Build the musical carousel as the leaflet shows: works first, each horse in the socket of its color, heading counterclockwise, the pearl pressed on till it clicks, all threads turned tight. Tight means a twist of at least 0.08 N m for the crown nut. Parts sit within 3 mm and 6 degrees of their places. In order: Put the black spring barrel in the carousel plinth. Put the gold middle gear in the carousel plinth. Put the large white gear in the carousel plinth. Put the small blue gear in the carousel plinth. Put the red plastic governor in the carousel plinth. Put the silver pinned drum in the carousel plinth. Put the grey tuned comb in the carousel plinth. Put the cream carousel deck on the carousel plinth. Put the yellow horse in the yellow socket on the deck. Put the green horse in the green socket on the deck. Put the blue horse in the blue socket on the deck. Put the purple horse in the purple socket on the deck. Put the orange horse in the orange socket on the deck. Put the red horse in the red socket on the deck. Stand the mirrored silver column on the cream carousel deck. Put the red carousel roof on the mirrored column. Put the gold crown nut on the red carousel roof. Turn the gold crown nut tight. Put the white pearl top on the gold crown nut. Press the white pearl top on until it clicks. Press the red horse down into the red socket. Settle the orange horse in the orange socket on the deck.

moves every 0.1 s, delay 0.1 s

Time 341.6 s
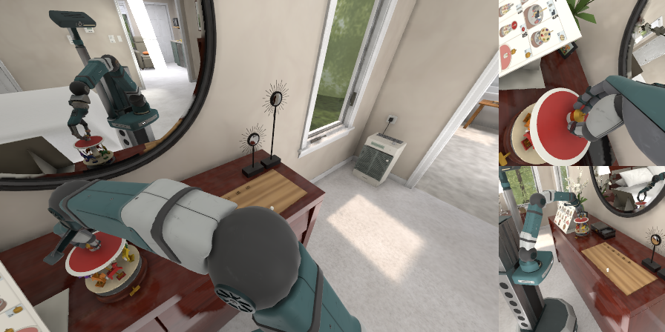C537 R392615317503599510403500525024t516528624i524565625m504567625e500547275

R500500499504494499500
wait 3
Rt499500500
hold
R500500499
hold
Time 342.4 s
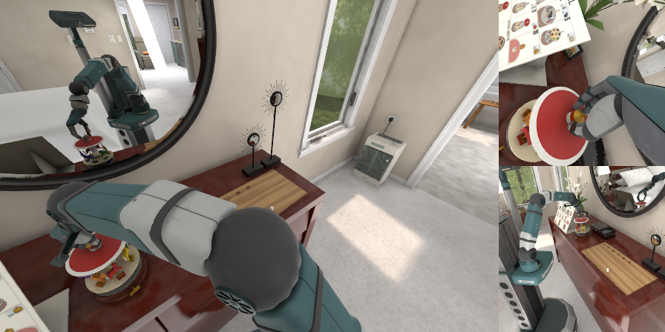C537 R392615317503599516402500517024t515528624i524565625m505567625e500547274

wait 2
Rt500503501i499496501m502495500
hold
Rt500504500i500495500m501495500
Ri500497499m500498499
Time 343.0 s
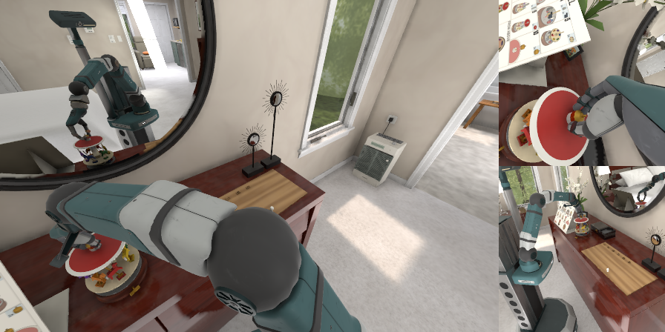C537 R392615317503599516402500517020t515528625i524562626m506564626e500547274

Rt501514496i499493498m500493497
Rt502523492i498489496m500489495
Rt502524492i498489496m500488495
Rt501518494i498492497m499491496
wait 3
R500499500500501500500
R500499501496505501500
R500499502493510502500
